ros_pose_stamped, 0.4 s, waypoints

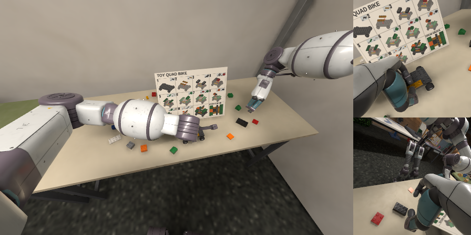R 723 -358 128, 0 0 -100, -84 54 0, 26, tips 24 26 133, 25 90 135, 9 55 93. L 563 -41 35, -5 -22 -97, -96 -26 11, 2, tips 26 -40 135, 27 -70 135, 8 -55 79. Base. Head 6 51. Camera 218 8 605, 63 7 -77, 11 -99 0
right_pose: {position: {x: 0.7233, y: -0.3583, z: 0.1278}, orientation: {x: -0.481, y: 0.877, z: -0.002, w: 0.001}}
right_gripper: {position: 0.0258}
right_thumb: {thumb_x: 0.0240, thumb_y: 0.0263, thumb_z: 0.1333}
right_index: {index_x: 0.0249, index_y: 0.0903, index_z: 0.1349}
right_middle: {middle_x: 0.0086, middle_y: 0.0545, middle_z: 0.0926}
left_pose: {position: {x: 0.5628, y: -0.0414, z: 0.0354}, orientation: {x: 0.792, y: -0.600, z: 0.046, w: 0.103}}
left_gripper: {position: 0.0022}
left_thumb: {thumb_x: 0.0258, thumb_y: -0.0400, thumb_z: 0.1346}
left_index: {index_x: 0.0272, index_y: -0.0698, index_z: 0.1352}
left_middle: {middle_x: 0.0084, middle_y: -0.0555, middle_z: 0.0787}
base: {forward: 0.0000, left: 0.0000, turn_left: 0.000}
head: {pan: 0.109, tilt: 0.885}

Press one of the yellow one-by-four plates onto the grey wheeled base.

right_pose: {position: {x: 0.7235, y: -0.3587, z: 0.1271}, orientation: {x: -0.481, y: 0.877, z: -0.002, w: 0.000}}
right_thumb: {thumb_x: 0.0238, thumb_y: 0.0258, thumb_z: 0.1331}
right_index: {index_x: 0.0249, index_y: 0.0905, index_z: 0.1349}
right_middle: {middle_x: 0.0080, middle_y: 0.0545, middle_z: 0.0928}
left_pose: {position: {x: 0.5631, y: -0.0411, z: 0.0337}, orientation: {x: 0.792, y: -0.600, z: 0.048, w: 0.101}}
left_gripper: {position: 0.0002}
left_thumb: {thumb_x: 0.0258, thumb_y: -0.0395, thumb_z: 0.1351}
left_middle: {middle_x: 0.0083, middle_y: -0.0555, middle_z: 0.0786}
head: {pan: 0.102, tilt: 0.886}
